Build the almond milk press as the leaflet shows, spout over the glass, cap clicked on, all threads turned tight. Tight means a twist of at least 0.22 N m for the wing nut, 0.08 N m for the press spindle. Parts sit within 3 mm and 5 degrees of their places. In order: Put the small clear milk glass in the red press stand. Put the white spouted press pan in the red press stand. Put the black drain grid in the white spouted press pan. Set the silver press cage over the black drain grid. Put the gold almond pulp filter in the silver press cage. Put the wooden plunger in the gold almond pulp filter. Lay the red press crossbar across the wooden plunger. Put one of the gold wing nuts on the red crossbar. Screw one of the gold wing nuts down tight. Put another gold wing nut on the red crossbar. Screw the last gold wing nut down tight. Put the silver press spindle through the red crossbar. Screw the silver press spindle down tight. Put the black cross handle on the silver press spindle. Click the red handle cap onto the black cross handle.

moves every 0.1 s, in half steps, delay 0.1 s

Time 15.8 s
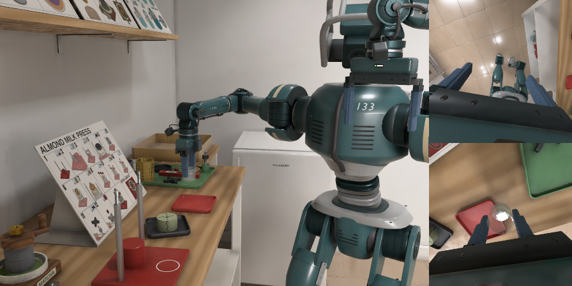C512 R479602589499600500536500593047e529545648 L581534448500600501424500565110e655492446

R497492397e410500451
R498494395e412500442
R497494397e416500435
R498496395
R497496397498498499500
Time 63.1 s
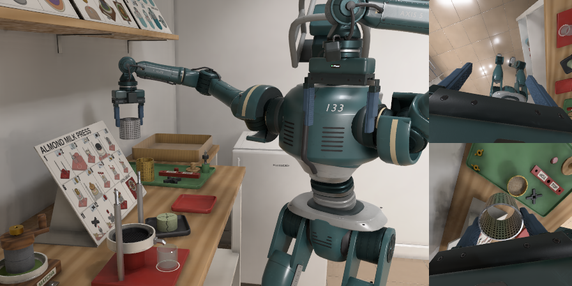C512 R425564621499600501585500552076e496525636 L560534444500600501424500565110e634492442

R551510404
R551508404
R550508403
R550510403500498497500
R550510403e475512489
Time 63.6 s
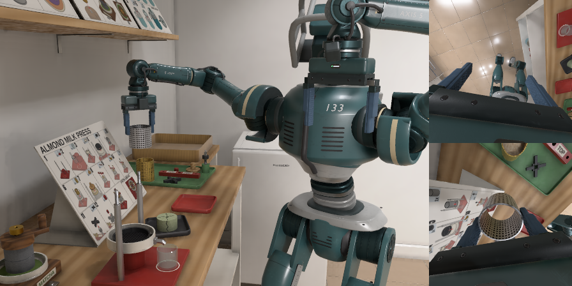C512 R438567595499600501585500552076e499524638 L560534444500600501424500565110e634492442

R548508404498500499500e469518487
R548508404
R550510403
R550510403
R551510404
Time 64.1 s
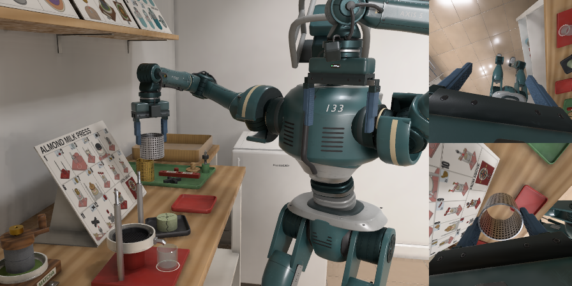C512 R452569568499600501585500552076e490528633 L560534444500600501424500565110e634492442

R549508407
R549508407
R544508416500500497500e422588406
R539508425e446548416
R539504425e458518424
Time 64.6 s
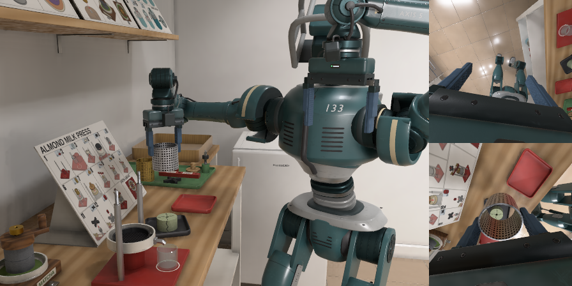C512 R465572544500600500585500552076e469548614 L559534444500600501424500565110e634492442

R544506419e461510416
R547508409e465500403
R545508402e470484403
R535506401e479472405
R521504396e486468406 Le499500502
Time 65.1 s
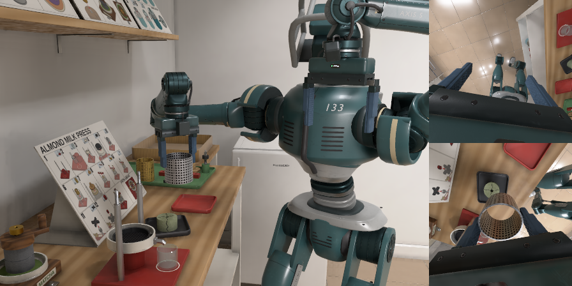C512 R477574519500600501585500552076e459549588 L560535444500600501424500565110e634492442

R507502395e495462414
R495500393e501454416
R487500393e508462414
R481500396e513482411
R473500400e517492419
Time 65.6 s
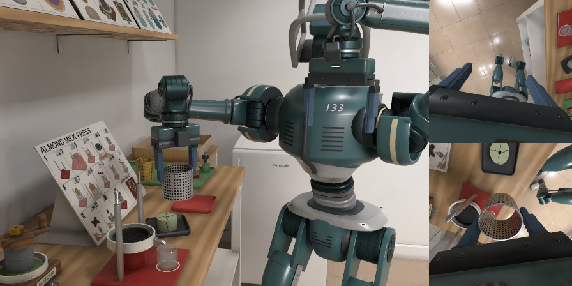C512 R477575490500600501585499552076e458539562 L560535444500600501424500565110e634492442

R457500412
R436500431
R416504456
R410514475
R424534487
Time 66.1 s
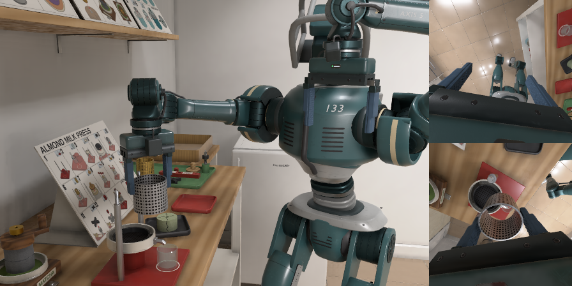C512 R461575471500600501585500552076e463537544 L560534444500600501424500565110e634492442

R450548494
R474548499
R492536501
R499520502
hold
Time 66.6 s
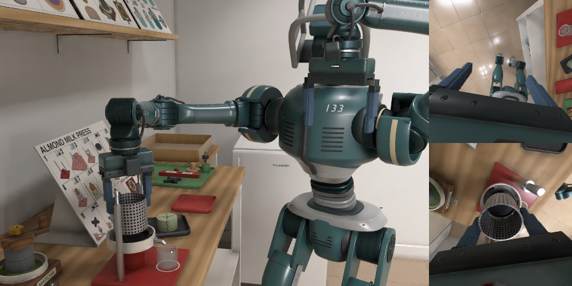C512 R452586470500600500585500553076e463541543 L560534444500600501424500565110e634492442

hold
R499506502
R499514502
R500516500
R500514500
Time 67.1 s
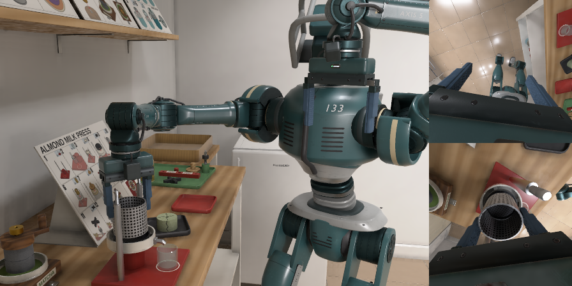C512 R451588470500600500585500553076e463543543 L560535444500600501424500565110e634492442

R500512500
R500512500
R500512500
R500510500
R500506500
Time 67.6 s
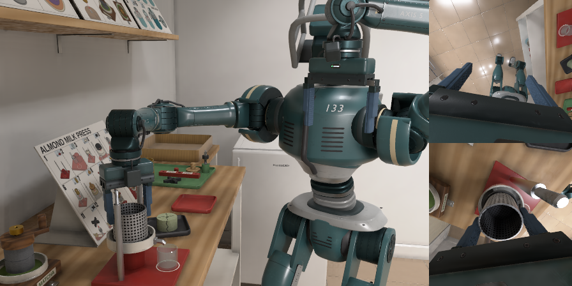C512 R451592470500600500585500553076e463544543 L560535444500600501424500565110e634492442

hold
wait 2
R502500501
R502502501
hold
hold
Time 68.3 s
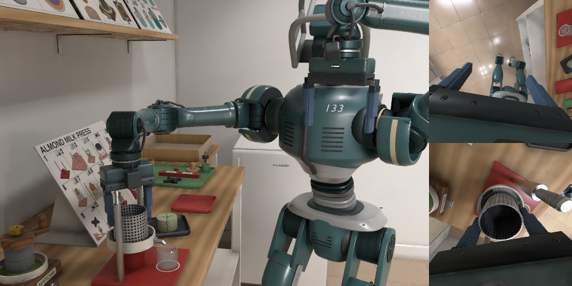C512 R452593470500600500585500553076e463545544 L560535444500600501424500565110e634492442

hold
R499500502498500499511
hold
R500500500500500500500
hold
R500492500
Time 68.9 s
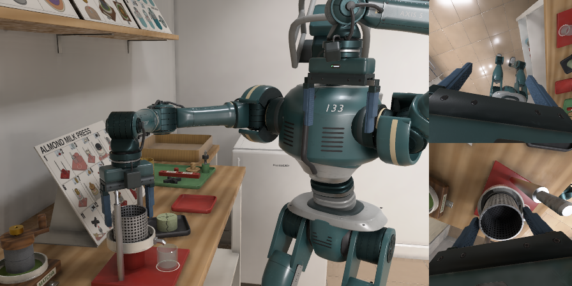C512 R451593470500600500585500553087e462545544 L560534444500600501424500565110e634492442

R500476500
R500454503
R499434510
R495430530
R493442560
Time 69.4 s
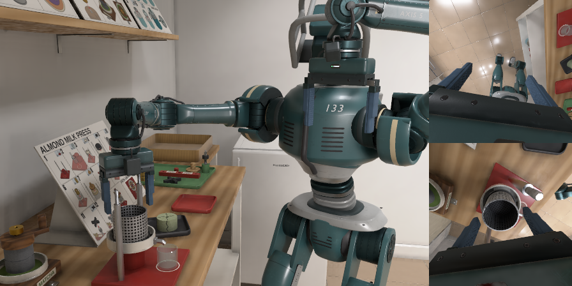C512 R451583471500600500585500553087e463541544 L560535444500600501424500565110e634492442

R492464586500500500497
R489482601
R488496609
R488502609
R488504609
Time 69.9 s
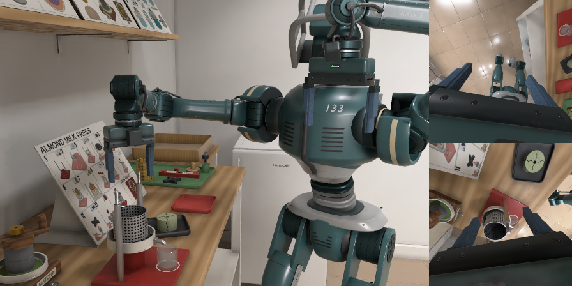C512 R449574494500600499585501552087e458539566 L560535444500600501424499565110e634492442

R488506609
R488506611
R488506609
R488504609
R488504609
